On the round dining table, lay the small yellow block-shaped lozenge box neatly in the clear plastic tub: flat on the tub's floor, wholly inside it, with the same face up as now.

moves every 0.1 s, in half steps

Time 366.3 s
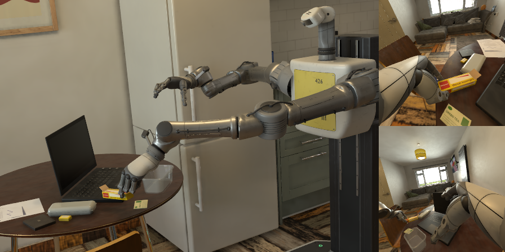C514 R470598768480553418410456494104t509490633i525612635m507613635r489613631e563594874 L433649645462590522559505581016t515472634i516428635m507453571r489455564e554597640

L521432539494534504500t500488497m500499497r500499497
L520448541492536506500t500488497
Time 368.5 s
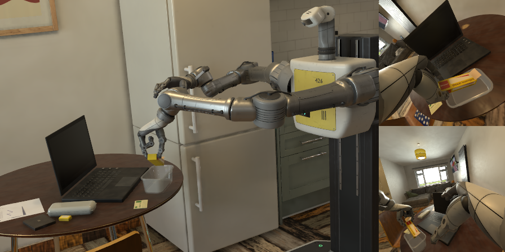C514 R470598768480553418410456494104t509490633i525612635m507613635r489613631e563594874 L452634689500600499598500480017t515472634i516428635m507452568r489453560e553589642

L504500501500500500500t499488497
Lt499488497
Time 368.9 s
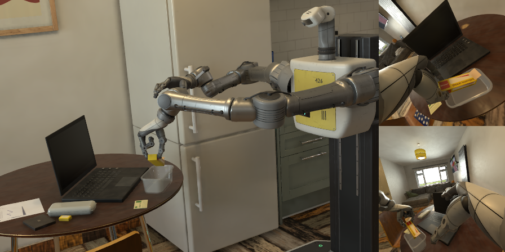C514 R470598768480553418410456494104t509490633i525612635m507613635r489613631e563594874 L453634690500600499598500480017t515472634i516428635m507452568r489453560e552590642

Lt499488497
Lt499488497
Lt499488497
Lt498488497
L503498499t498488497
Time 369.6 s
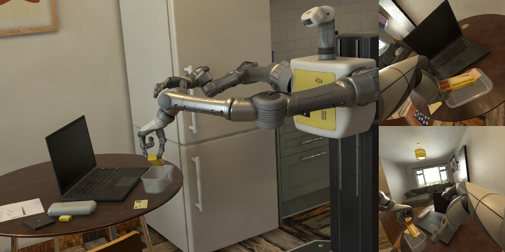C514 R470598768480553418410456494104t509490633i525612635m507613635r489613631e563594874 L452634689500600499598500480017t515472634i516428635m507452568r489453560e552590642

Lt498488497
Lt498488497
Lt498488497
L502504501t498488497
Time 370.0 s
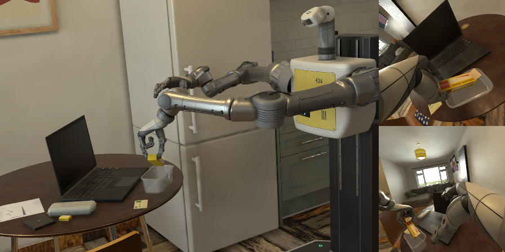C514 R470598768480553418410456494104t509490633i525612635m507613635r489613631e563594874 L452634689500600499598500480017t515472634i516428635m507452568r489453560e552590642

L503516505497502501500t498488497
L503530509496504501500t498488497
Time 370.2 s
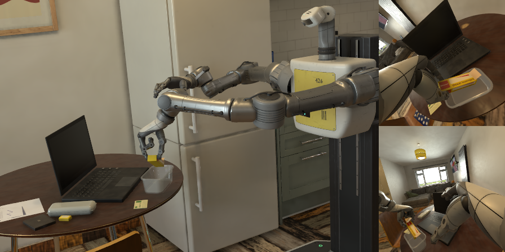C514 R470598768480553418410456494104t509490633i525612635m507613635r489613631e563594874 L452636690500600499598500480017t515472634i516428635m507452568r489453560e552590642

L503544509493504502500t498488497
L503552505495504503500t498488497
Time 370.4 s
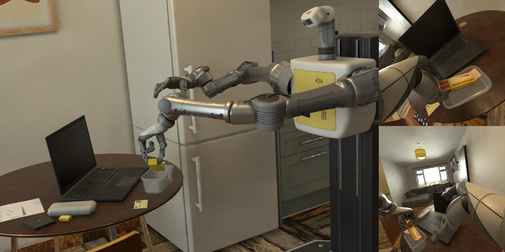C514 R470598768480553418410456494104t509490633i525612635m507613635r489613631e563594874 L452641691499600496598500478017t515472634i516428635m507452568r489453560e552592643

L502552501t498488497
L501546496t498488497
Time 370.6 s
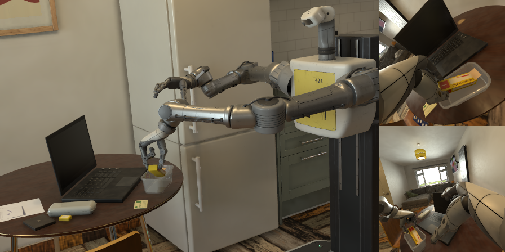C514 R470598768480553418410456494104t509490633i525612635m507613635r489613631e563594874 L452646691499600495597500477017t515472634i516428635m507452568r489453560e552595644

L501534496t498488497
L501522496t498488497
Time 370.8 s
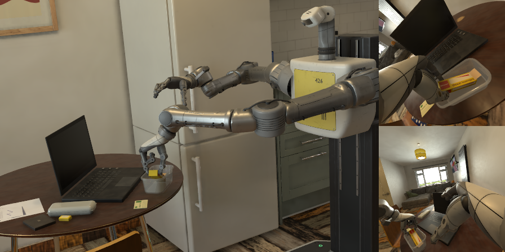C514 R470598768480553418410456494104t509490633i525612635m507613635r489613631e563594874 L452650690499600495597500477017t515472634i516428635m507452568r489453560e552597644

L503514497t497488497
L503508497t497488497
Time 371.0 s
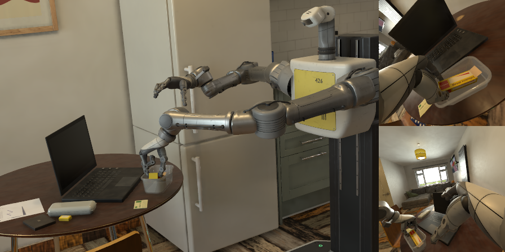C514 R470598768480553418410456494104t509490633i525612635m507613635r489613631e563594874 L452652690499600495597500477017t515472634i516428635m507452568r489453560e553598644

L503504497t497488497
L503502497t497488497
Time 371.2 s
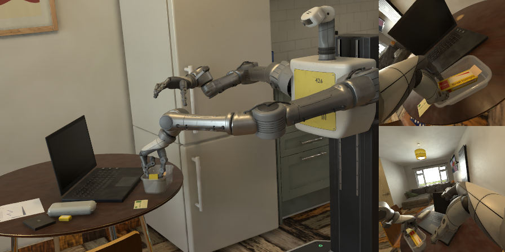C514 R470598768480553418410456494104t509490633i525612635m507613635r489613631e563594874 L452653690499600495597500477017t515472634i516428635m507452568r489453560e553599644

L503500499t497488497
L503498499498500499500t497488497
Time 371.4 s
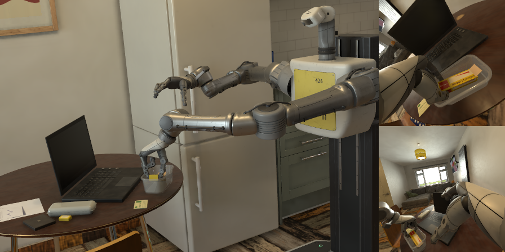C514 R470598768480553418410456494104t509490633i525612635m507613635r489613631e563594874 L452653690499600495597500477017t515472634i516428635m507452568r489453560e553599644

Lt497488497
Lt497488497
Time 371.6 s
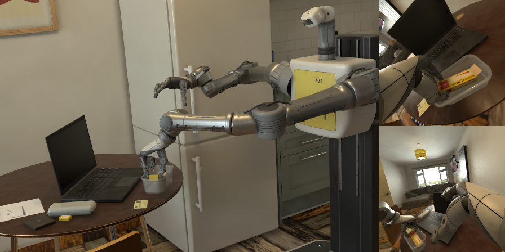C514 R470598768480553418410456494104t509490633i525612635m507613635r489613631e563594874 L452654690499600495597500477017t515472634i516428635m507452568r489453560e552599645

Lt498494499i501506499
Lt500499500i500501500
Lt500501500i500499500
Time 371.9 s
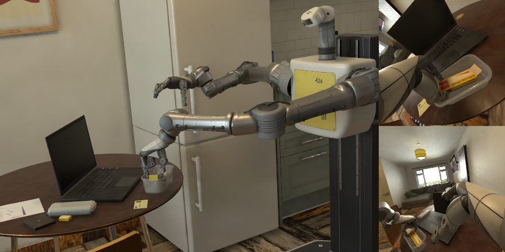C514 R470598768480553418410456494104t509490633i525612635m507613635r489613631e563594874 L452654690499600495597500477018t515473634i516427636m507452568r489453560e553599645

hold
Lt500501500i500499500
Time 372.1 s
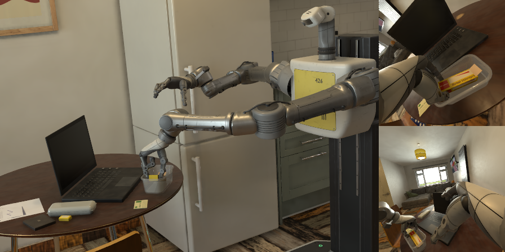C514 R470598768480553418410456494104t509490633i525612635m507613635r489613631e563594874 L452654690499600495597500477019t514474634i516426636m507452568r489453560e553599645

Li500499500
Lt499503500i500497500
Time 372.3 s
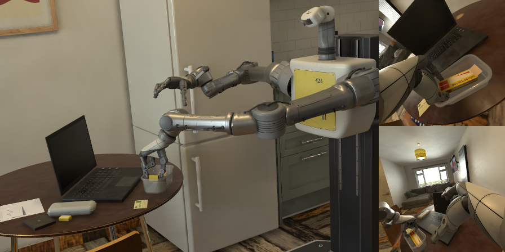C514 R470598768480553418410456494104t509490633i525612635m507613635r489613631e563594874 L452654690499600495597500477020t514475634i516425636m507452568r489453560e553599645

hold
Lt500502500i500497500m500501504r500502504
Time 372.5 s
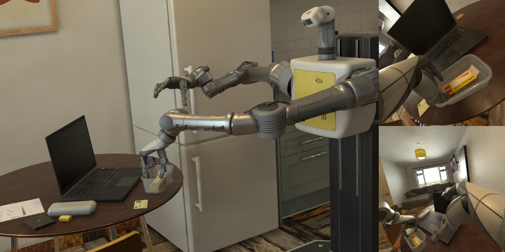C514 R470598768480553418410456494104t509490633i525612635m507613635r489613631e563594874 L452653690499600495597500477023t514476634i516423636m507452568r489453560e553599645

Lm500501506r500502505
L502494501r500502505
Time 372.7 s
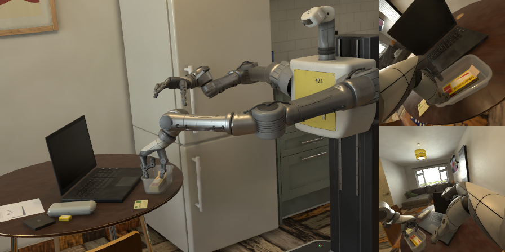C514 R470598768480553418410456494104t509490633i525612635m507613635r489613631e563594874 L452653690499600495597500477023t514477634i516423636m507453571r489455563e552599645

L502486501
L504472499t500502500i500497500m500500502r500500502
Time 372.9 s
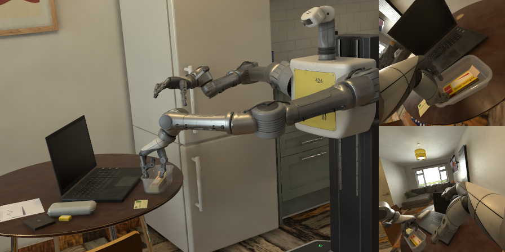C514 R470598768480553418410456494104t509490633i525612635m507613635r489613631e563594874 L452653690499600495597500477023t514477634i516422636m507453574r489456565e552598645

L507456498t500502500m500501503r500500503
L515438499503498505500t500503500i500498500m500500505r500501504e505480479
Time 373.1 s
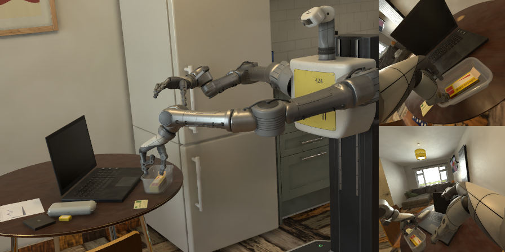C514 R470598768480553418410456494104t509490633i525612635m507613635r489613631e563594874 L452649690499600495597500477025t514478634i516420636m507453575r489456567e552596644

L523422499504496512500t499504500i500497500r500501504e514474458
L534420494506490521500t500503500i500498500m500500503e525476439
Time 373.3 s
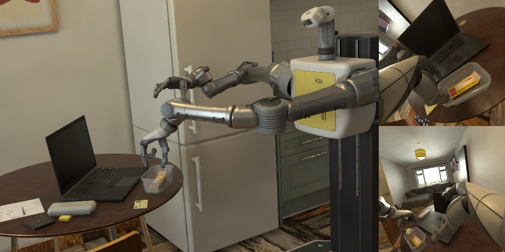C514 R470598768480553418410456494104t509490633i525612635m507613635r489613631e563595874 L454641690495600496598504479028t514480634i516419636m507453578r489457570e554593639

L542430495508486528500t499504500i500496500m500500502
L546446496511486529500t500502500i500498500r500500501
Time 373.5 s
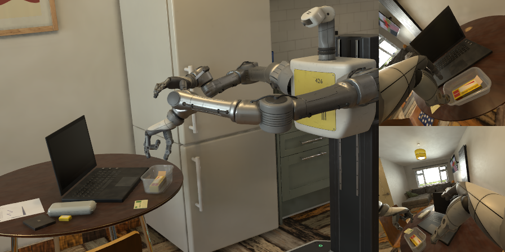C514 R470598768480553418410456494104t509490633i525612635m507613635r489613631e563594874 L457633689485599498598515484030t513482634i516417636m507453579r489457571e557591631

L543458498509490524500t499504500i500495500
L539470498507492517500t500502500i500498500
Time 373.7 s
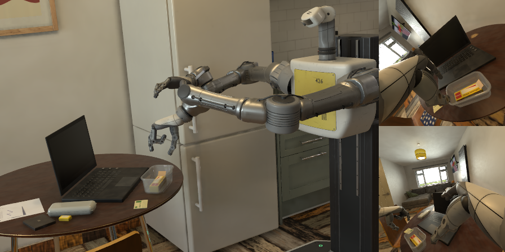C514 R470598768480553418410456494104t509490633i525612635m507613635r489613631e563594874 L461629689475597501596525488033t513483634i516415636m507453580r489457571e561590625

L530480499503496509500t499504500i500496500
L522488499501498504500t500502500i500499500
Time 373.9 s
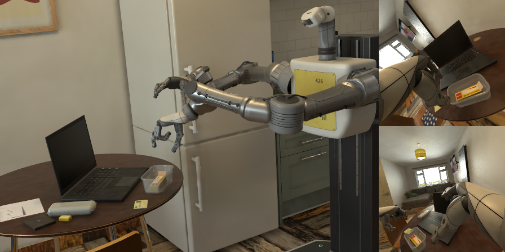C514 R470598768480553418410456494104t509490633i525612635m507613635r489613631e563594874 L464627689471596502595529491036t513485634i516413636m507453580r489457571e563590622

L513492498t499505500i500495500
L509496499t499505500i500495500
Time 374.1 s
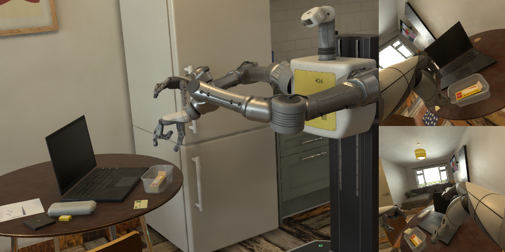C514 R470598768480553418410456494104t509490633i525612635m507613635r489613631e563594874 L465626689470596501595530491039t512487634i516411636m507453580r489457571e563590621

hold
hold
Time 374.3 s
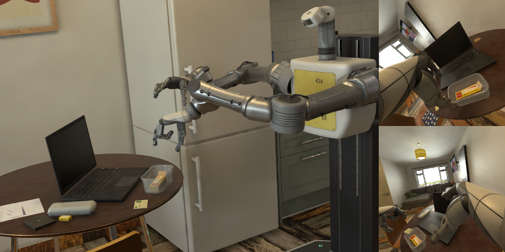C514 R470598768480553418410456494104t509490633i525612635m507613635r489613631e563594874 L466626689471596501595529491044t512490634i516408636m507453580r489457571e564589621

hold
hold
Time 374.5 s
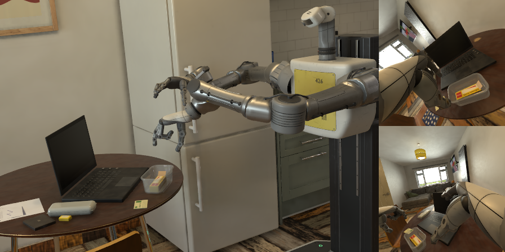C514 R470598768480553418410456494104t509490633i525612635m507613635r489613631e563594874 L466626689471596501595529491045t512491634i516407636m507453580r489457571e564589621

hold
L503498499
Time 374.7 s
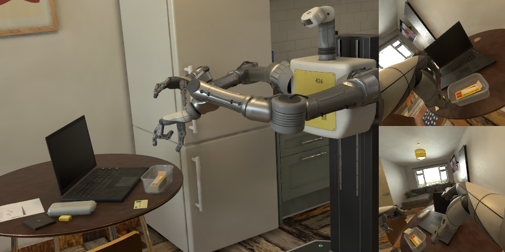C514 R470598768480553418410456494104t509490633i525612635m507613635r489613631e563594874 L466626689471596501595529491045t512491634i516407636m507453580r489457571e564589621

hold
hold
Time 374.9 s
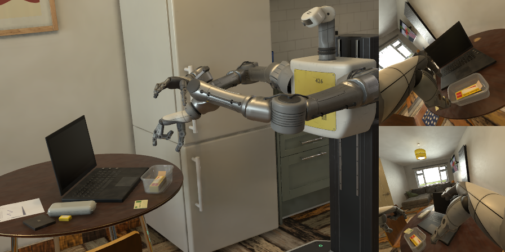C514 R470598768480553418410456494104t509490633i525612635m507613635r489613631e563594874 L466626689471596501595529491045t512491634i516407636m507453580r489457571e564589621

done
